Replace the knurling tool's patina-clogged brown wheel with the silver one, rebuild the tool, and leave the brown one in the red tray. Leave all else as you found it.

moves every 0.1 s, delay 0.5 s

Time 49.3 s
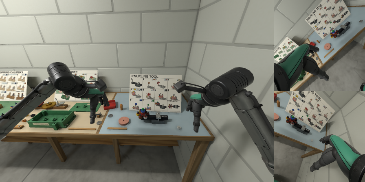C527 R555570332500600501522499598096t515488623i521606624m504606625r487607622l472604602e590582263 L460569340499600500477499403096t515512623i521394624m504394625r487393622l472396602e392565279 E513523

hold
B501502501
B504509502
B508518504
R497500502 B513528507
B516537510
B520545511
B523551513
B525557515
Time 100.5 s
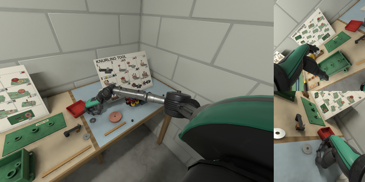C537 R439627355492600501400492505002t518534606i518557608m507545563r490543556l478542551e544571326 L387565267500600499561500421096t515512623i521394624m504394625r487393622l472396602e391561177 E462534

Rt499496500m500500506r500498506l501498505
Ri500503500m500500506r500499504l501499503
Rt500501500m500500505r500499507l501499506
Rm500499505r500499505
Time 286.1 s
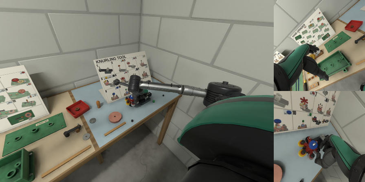C537 R505610371500600500534500594007t517531607i518563608m506543574r490540566l479539559e579557323 L387565267500600499561499421096t515512623i521394624m504394625r487393622l472396602e392561176 E462534

R519483513500490500500
R528492519500484500500i500501501
R534498523500481500500
R535499524500480500500
R534499524500480501500
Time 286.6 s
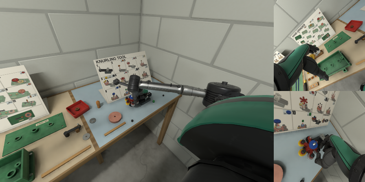C537 R506607371500600500533500594010t517529607i518565607m506543574r490540566l479539559e581555323 L387565267500600499561499421096t515512623i521394624m504394625r487393622l472396602e392561176 E462534

R534499524500481501500
R535500524500481501500
R535500524500480500500
R535500524500480500500
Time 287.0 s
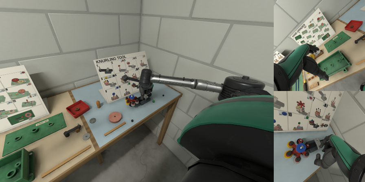C537 R517604379500600500512500599013t517527607i518567608m506543574r490540566l479539559e593544317 L387565267500600499561499421096t515512623i521394624m504394625r487393622l472396602e391561176 E462534

R534499524500481501500
R534499524500481501500
R535500523500480500500
R532503521501480500500
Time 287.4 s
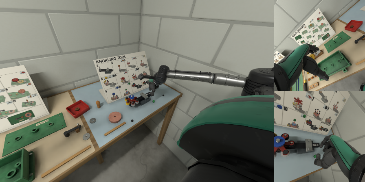C537 R531605389500600499484501599013t517527607i518567608m506543574r490540566l479539559e599535311 L387565267500600499561499421096t515512623i521394624m504394625r487393622l472396602e392561176 E462534

R528508520501481501500
R523521516501485501500
R517533512500491500500
R510537506500496500500
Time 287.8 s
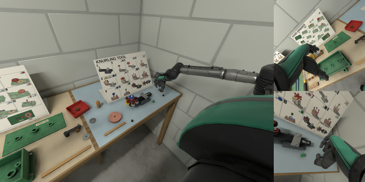C537 R543604397500600499461501592013t517527607i518567608m506543574r490540566l479539559e601532310 L387565267500600499561499421096t515512623i521394624m504394625r487393622l472396602e392561176 E462534

R504532502
R501519500
hold
hold
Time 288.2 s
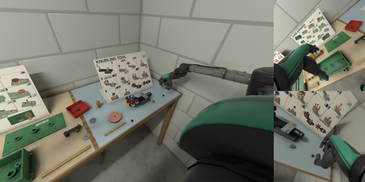C537 R556610406500600500438500579013t517527607i518567608m506543574r490540566l479539559e597539313 L387565267500600499561500421096t515512623i521394624m504394625r487393622l472396602e392561176 E462534

hold
hold
R500507501
R500514501t500503500i500497500
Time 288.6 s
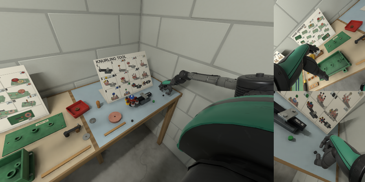C537 R558621408500600499437500577013t517527607i518567608m506543574r490540566l479539559e595543315 L387565267500600499561499421096t515512623i521394624m504394625r487393622l472396602e392561176 E462534

R500517500t500505500i500495500
R501514500i500494500
R500508500i500494500
Ri501494500
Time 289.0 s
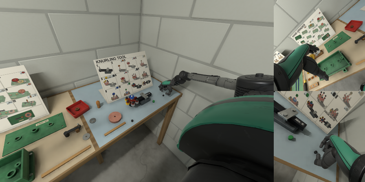C537 R558622408500600500437500577013t517527607i518567608m506543574r490540566l479539559e595544315 L387565267500600499561499421096t515512623i521394624m504394625r487393622l472396602e392561176 E462534

Rt500501500i501494500
Rt500502500i501494500
Rt500504499i500497499
Rt500501499i500498498
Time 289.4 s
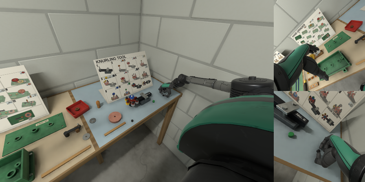C537 R558628408500600499437500577006t517532607i518562608m506543574r490540566l479539559e593547316 L387565267500600499561499421096t515512623i521394624m504394625r487393622l472396602e392561176 E462534

Rt501503498i501496497m500500497r500500497l500501498
Rl501500497
Rt501504498i501495498m500500497r500500497l501500497
Rm500500497r500500497l501501498
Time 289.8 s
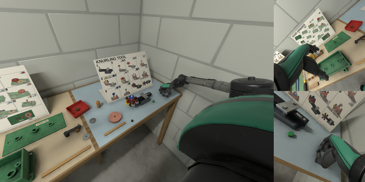C537 R558628408500600500437500577002t517533607i519556609m506543574r490540566l479539559e593547316 L387565267500600499561499421096t515512623i521394624m504394625r487393622l472396602e392561176 E462534

Rm500500497r500500497l500500498
Rt500503498m500500497r500500497l500500498
hold
Rm500500497r500501498l500501498
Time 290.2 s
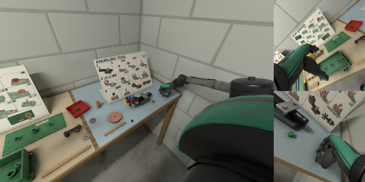C537 R558628408500600500437500577001t518534606i519556608m506544571r490540563l479539556e593547316 L387565267500600499561499421096t515512623i521394624m504394625r487393622l472396602e392561176 E462534

hold
R500498500
R500494500m500501499r499501499l500501499
R500483500
R500471500
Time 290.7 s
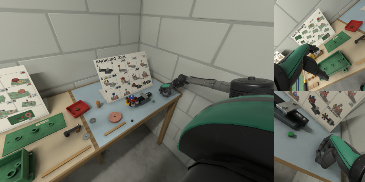C537 R558628408500600500437500577001t518534606i519556609m506544567r490541559l479540553e593547316 L387565267500600499561499421096t515512623i521394624m504394625r487393622l472396602e392561176 E462534

R497459498
R492453496
R479461490
R465475483
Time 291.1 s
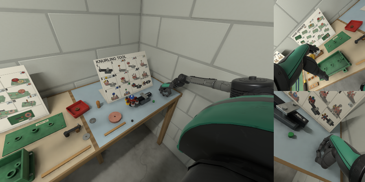C537 R558625408500600500437500577001t518534606i519556609m506544565r490542558l478541552e594545315 L387565267500600499561499421096t515512623i521394624m504394625r487393622l472396602e392561176 E462534

R456489478
R453496477
R452500476
R452500476
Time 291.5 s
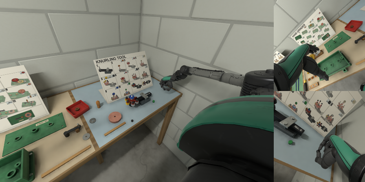C537 R554608406500600500437500577002t518534606i519556609m506545564r490542558l478541552e598538313 L387565267500600499561499421096t515512623i521394624m504394625r487393622l472396602e391561176 E462534

R452500476500500500500
R452500476
R452500476
R454500478e487514511
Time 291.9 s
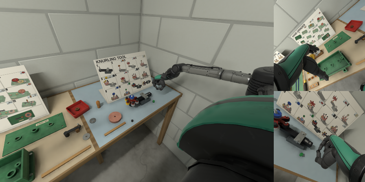C537 R535605397500600500437500577002t518534606i519556609m506545564r490542558l478541552e599536312 L387565267500600499561499421096t515512623i521394624m504394625r487393622l472396602e392561176 E462534

R461500481e486512511
R471499486e488509509
R484500492
R495500497
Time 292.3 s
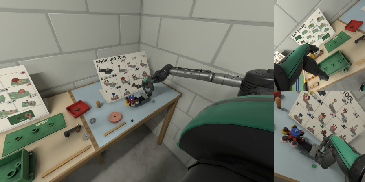C537 R516605386500600500437500577002t518534606i519556609m506545564r490542558l478541552e595541315 L387565267500600499561499421096t515512623i521394624m504394625r487393622l472396602e392561176 E462534

hold
hold
hold
R499506501
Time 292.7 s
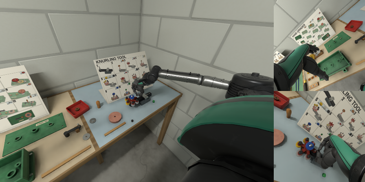C537 R504605381500600500437500577001t518534606i519556609m506545564r490542558l478541552e592544318 L387565267500600499561499421096t515512623i521394624m504394625r487393622l472396602e392561176 E462534

R498511502
R498512502
R499509501
hold
R500502499
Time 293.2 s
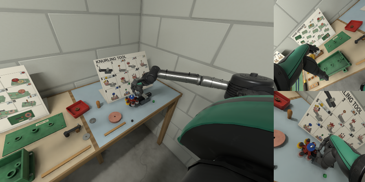C537 R503606380500600500437500577001t518534606i519556609m506545564r490542558l478541552e591545318 L387565267500600499561499421096t515512623i521394624m504394625r487393622l472396602e392561176 E462534

hold
hold
R500504499t500507496i502490494m500500501l501500501
R500505499t500514493i503485490
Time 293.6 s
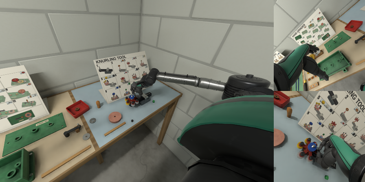C537 R503610381500600500437500577001t518534606i519556609m506545564r490542558l478541552e590547319 L387565267500600499561499421096t515512623i521394624m504394625r487393622l472396602e392561176 E462534

R500507499t501518489i504481486m500500499
R499507499r500501499l500500499
R499507499r500501498
Rm500500499l500501499
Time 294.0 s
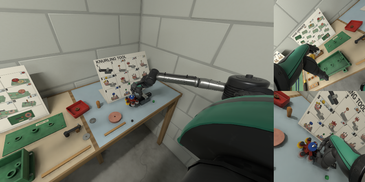C537 R503610381500600500437500577001t518534606i519556609m506545564r490542558l478541552e590547319 L387565267500600499561499421096t515512623i521394624m504394625r487393622l472396602e392561176 E462534

hold
hold
hold
hold
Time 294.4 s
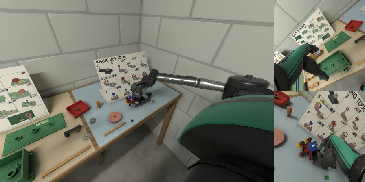C537 R503610382499600500437499577001t517534606i518556608m506545564r490542558l478541552e590547319 L387565267500600499561500421096t515512623i521394624m504394625r487393622l472396602e391561177 E462534

R500503498
R500499498
R499498499
R499498499
R500498499
